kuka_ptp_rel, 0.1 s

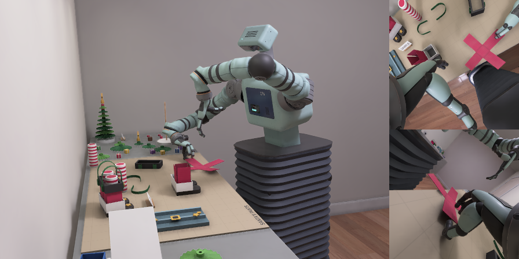R joints 21 58 -24 106 136 -76 -56, 382 -191 21, -3 41 -91, -6 91 41, 23, tips 13 15 91, 14 64 92, 5 37 62. L joints 117 50 -90 106 150 -98 105, 381 46 236, -73 -1 -68, -68 -1 73, 81, tips 12 31 89, 18 -110 90, 4 -111 90. Torso joints 203. Base. Camera 1180 1436 539, -44 -87 -20, -89 46 -3

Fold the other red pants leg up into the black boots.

R: PTP_REL {A1 0.43, A2 -0.35, A3 -0.46, A4 0.53, A5 -0.86, A6 0.64, A7 0.72}
R: GRIP(22.8)
